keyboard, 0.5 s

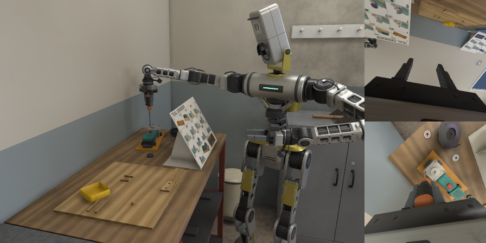R -209 374 1753, 1 100 2, 78 1 -62, 29. L 266 368 1105, -99 0 16, -16 0 -99, 60. Base. Camera 584, 0 27 96, 100 1 0

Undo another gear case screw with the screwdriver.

R> f3 q54 x29
